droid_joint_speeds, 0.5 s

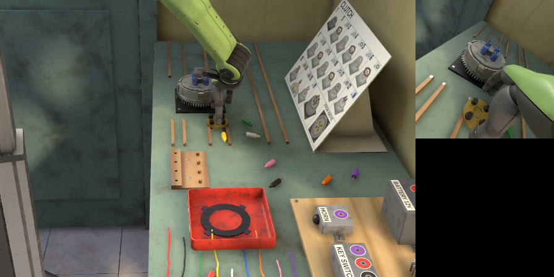R joints -50 52 41 42 65, 36 -623 41, 0 5 -100, 97 -23 -1, 74, tips 15 3 124, 23 91 125, 6 91 125, -10 40 66. Torso joints 918. Base. Camera -1282 -201 814, 81 -25 -53, -27 -96 3

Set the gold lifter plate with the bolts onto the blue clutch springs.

[0.02, -0.02, -0.01, -0.02, 0.01, 0.23, 0.000, 0.000, 0.000, 0.000, 0.000, 0.000, 0.000, 0.000, 0.000, 0.000, 0.000, 0.000, 0.000, 0.000, 0.000, 0.000]
